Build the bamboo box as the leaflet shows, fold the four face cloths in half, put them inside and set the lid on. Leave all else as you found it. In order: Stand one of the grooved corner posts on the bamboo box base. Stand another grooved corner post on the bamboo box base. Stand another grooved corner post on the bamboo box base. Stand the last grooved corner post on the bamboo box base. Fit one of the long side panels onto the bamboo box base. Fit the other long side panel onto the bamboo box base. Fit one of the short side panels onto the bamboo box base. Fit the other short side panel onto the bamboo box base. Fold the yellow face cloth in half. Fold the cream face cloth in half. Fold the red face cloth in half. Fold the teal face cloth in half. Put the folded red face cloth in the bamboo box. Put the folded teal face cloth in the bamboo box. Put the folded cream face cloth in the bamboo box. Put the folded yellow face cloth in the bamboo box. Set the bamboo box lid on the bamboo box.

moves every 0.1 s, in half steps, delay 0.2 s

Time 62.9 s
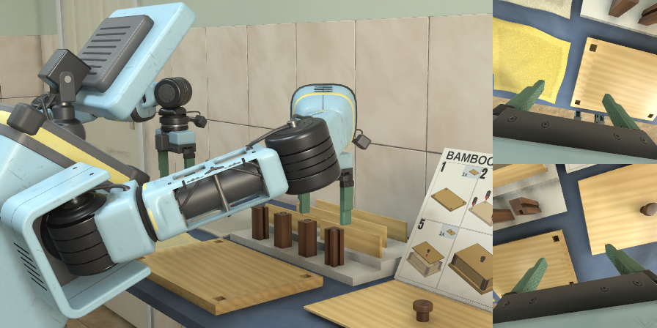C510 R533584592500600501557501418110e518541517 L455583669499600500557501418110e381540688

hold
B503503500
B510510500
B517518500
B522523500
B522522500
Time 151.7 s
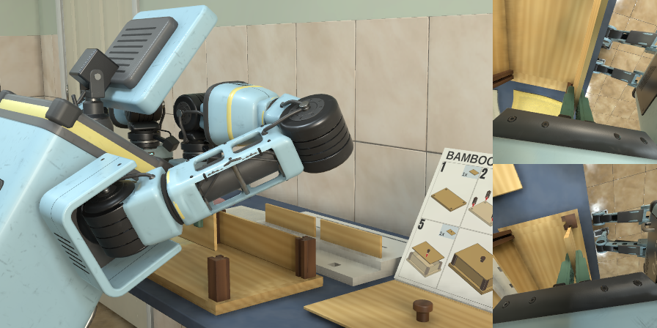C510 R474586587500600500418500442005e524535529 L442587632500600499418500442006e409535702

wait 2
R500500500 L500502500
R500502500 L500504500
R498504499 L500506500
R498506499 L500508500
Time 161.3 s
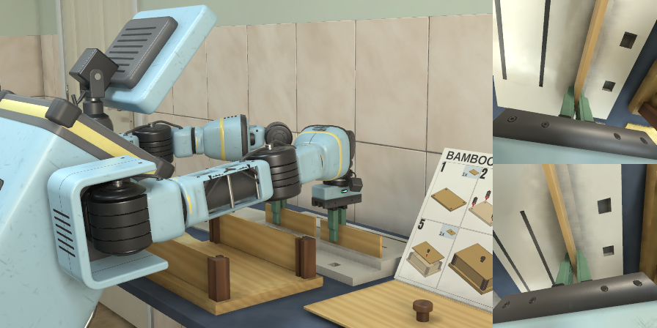C510 R547612652500600500418500443005e509561585 L515614695499600500418499442005e439561687

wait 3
R500492500 L500494500
R500484500 L500484500
R500470500 L500468500
R498456499 L498456499e498468496
R495440492500496500500 L496442495501496498500e493462500
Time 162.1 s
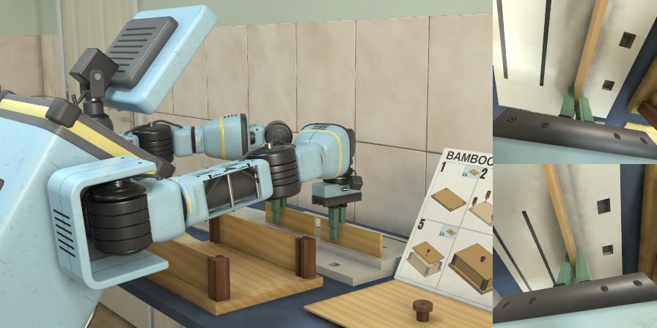C510 R547610652500600500418500443005e508560585 L515613695499600500418499442005e439560687

R490434486500490500500 L488432493500490500500
R484438473500478500500 L475436484500480500500
R474448463500468500500 L465448476500470500500
R469452455500466500500 L458454474499466502500
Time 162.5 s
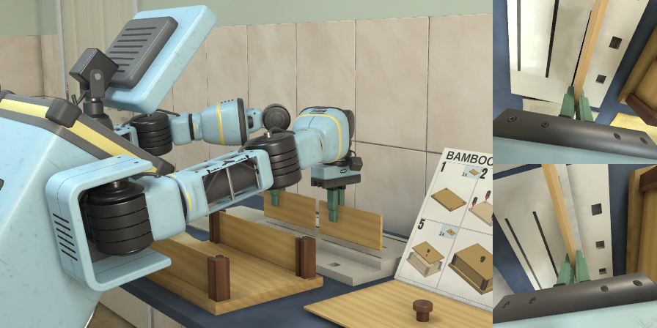C510 R546598650500600500420500440005e509553583 L514601695500600500420500440005e438553687

R467456454499466502500 L457456471497464501500
R466462453499464502500e525474440 L453462469498464499500
R464468452499464502500e524474439 L451466469499464502500e459474521
R462474448500464500500 L447472467499464502500e460476522
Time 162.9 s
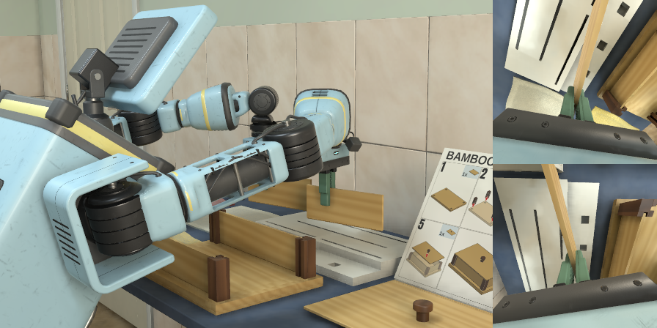C510 R539588641500600500438500422005e518547569 L506590689500600500438500422005e430547693

R461478445499466502500 L448478466499466502500e460484522
R458484446499466502500 L447486465500464500500e460486522
R457492448499464502500 L445490464498464499500e461488521
R457498445499464502500 L443496462497464501500e460490520
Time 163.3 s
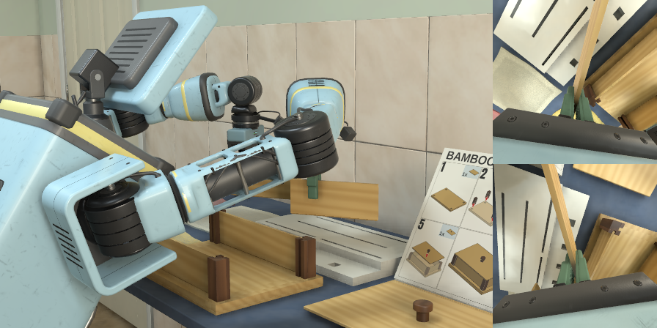C510 R531582630500600500461500408005e522542555 L495584682500600500460500408005e421542699

R457498445500466500500 L443498462499464502500
R457498445500466500500 L445500464499464502500
R455500444499464502500 L443500462499464502500
R457498445499464502500 L442500464500466500500
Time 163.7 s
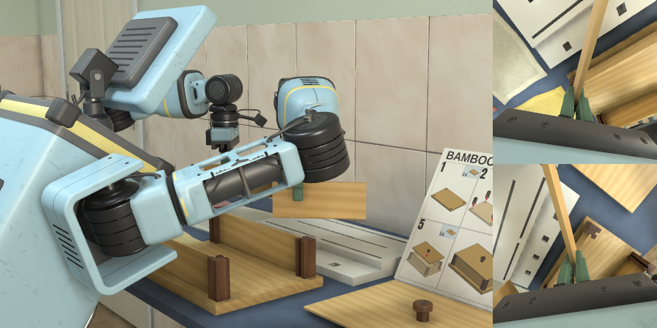C510 R521581618500600501487501401005e525542543 L483582674500600500487500401005e412540703

R457500445497466501500 L442500464500466500500e463486510
R456500447497466501500 L445498464499464502500e471484505
R457498445500464500500 L443500462499464502500e471486505
R457498445500464500500 L443500462498464499500e469486504
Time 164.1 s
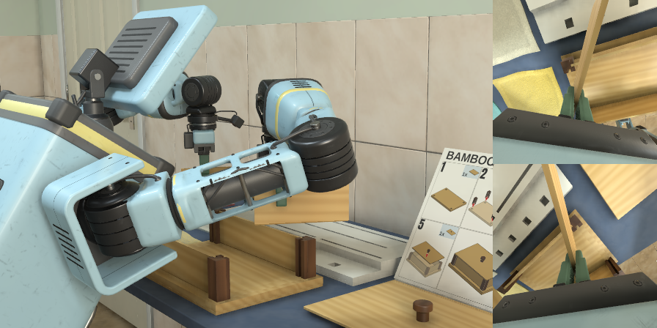C510 R512581606500600500514500401005e527544532 L470582666500600501513501401005e404538706

R457500445499466502500 L443500462500464500500
R456500447499466502500 L445500464499464502500
R459502449499466502500 L447502465499466502500e481496505
R470512460500476500500 L459510475500476500500e490512508
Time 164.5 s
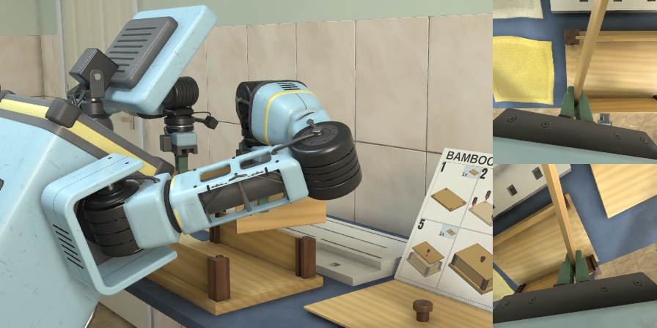C510 R502581594500600500540500408005e527545523 L457582658500600500540500408005e398535707

R481522477500486500500 L475520484500484500500e496518510
R492522490 L490522494e501514506
R497516498499498502500 L498516499e501506503
R500508500 L500510500
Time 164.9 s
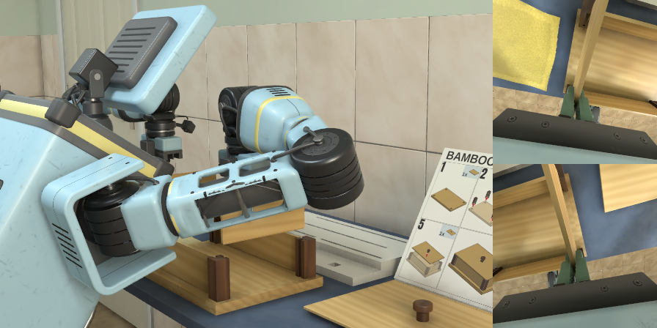C510 R495583585500600500557500418005e527547517 L448584652500600500557500418005e395536708

hold
R500500500
hold
hold
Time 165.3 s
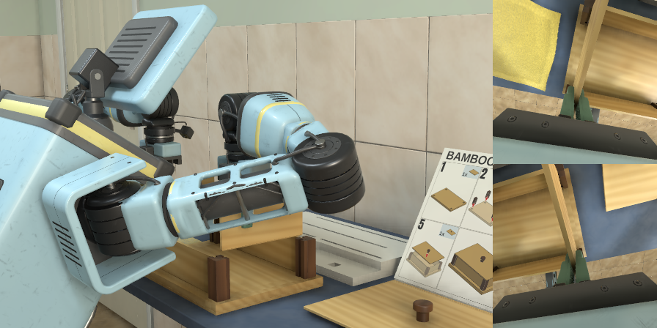C510 R494586584500600500557500418005e527548517 L448587652499600500558500418005e396537708

hold
R500500500
R500502500 L500500500
R502504501 L499502502
R502504501 L498504503
R500506500 L501508503
R500508500 L501508503
R500508500 L500508500
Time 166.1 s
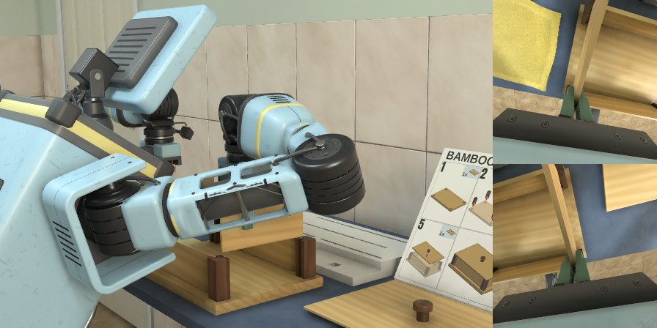C510 R495586585500600500557500418005e527548517 L448588652500600500558500418005e395537708

R500508500 L500508500
R500508500 L500508500
R500506500 L500506500
L500504500
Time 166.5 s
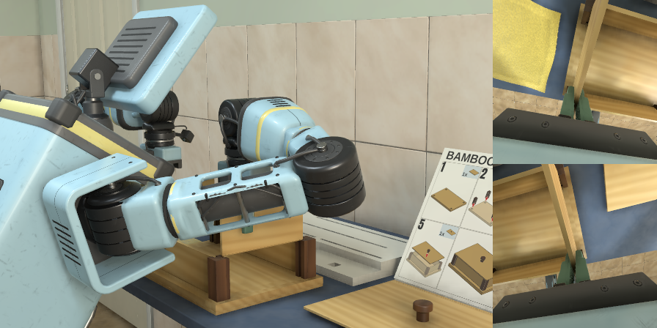C510 R495588585500600500557500418005e528549517 L448589652500600500557500418005e395538709

R500502500
L498502499
hold
L500500500
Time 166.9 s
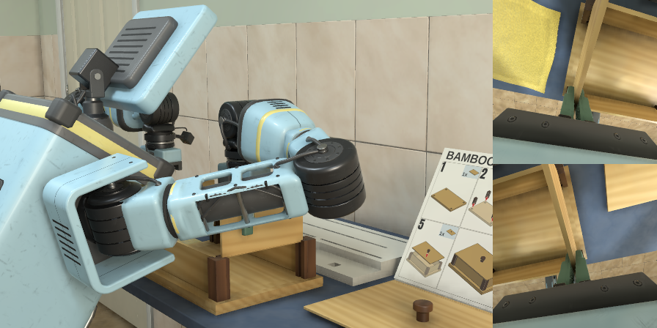C510 R495589585500600500557500418005e528550517 L448590652499600500558500418005e396539709

hold
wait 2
R500512500e498498499 L500510500
R500524500 L500524500
R500528500 L500528500
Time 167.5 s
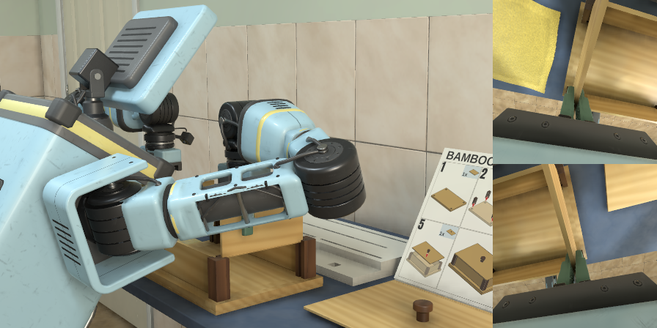C510 R495589585500600500557500418005e528550517 L448591652500600500558500418005e396539709

R500526500 L500526500
R500516500 L500516500
R500504500501500498500
hold
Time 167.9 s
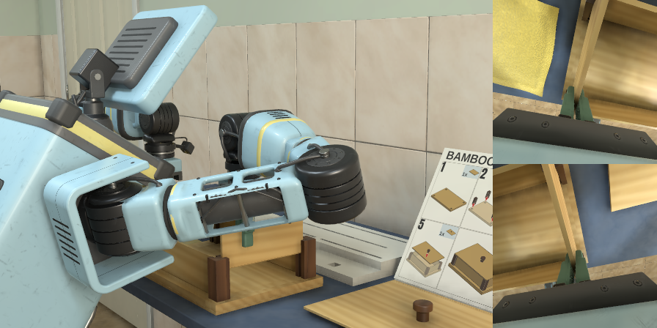C510 R495595585500600500557500418005e528552516 L448597652499600500558500418005e396542710

hold
R500502500 L500502500
R500506500 L500506500
R500514500 L500514500
